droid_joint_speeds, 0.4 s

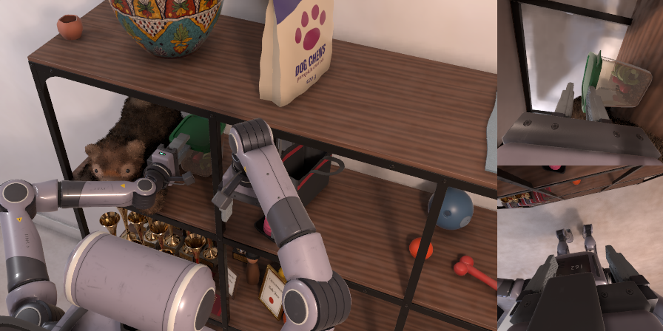R joints 163 10 -122 67 -21 111 -132, 328 -96 312, 0 0 -100, 0 -100 0, 94. L joints 115 47 -117 105 6 -55 -166, 647 248 147, 100 2 0, 0 2 -100, 26. Torso joints 279. Camera -365 -414 1151, 67 31 -67, 42 -91 -1

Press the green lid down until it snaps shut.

[0.00, 0.00, 0.00, 0.00, 0.00, 0.00, 0.00, 0.00, -0.02, -0.04, 0.01, -0.09, 0.01, 0.05, 0.00, 0.73, 0.000]
